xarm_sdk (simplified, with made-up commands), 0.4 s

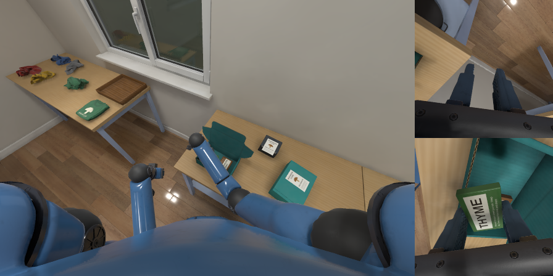R 479 -19 131, 5 -31 -95, 100 -7 7, 54. L 374 264 162, 35 1 -94, 0 100 1, 31. Base. Head 0 55. Camera 103 0 889, 57 0 -82, 0 -100 0
right.set_servo_cartesian([479.1, -18.8, 131.4, 175.7, 18.1, 84.7])
right.set_gripper_position(485)
left.set_servo_cartesian([374.4, 264.0, 162.5, 179.1, 20.3, 179.5])
left.set_gripper_position(283)
base.move(0.0, 0.0, 0.0)
head.move(0.1, 55.1)

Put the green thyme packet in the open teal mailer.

right.set_servo_cartesian([494.3, 19.6, 123.5, 179.7, 20.0, 86.6])
right.set_gripper_position(468)
left.set_servo_cartesian([374.3, 264.0, 162.5, 179.1, 20.3, 179.5])
base.move(0.0, 0.1, 0.0)
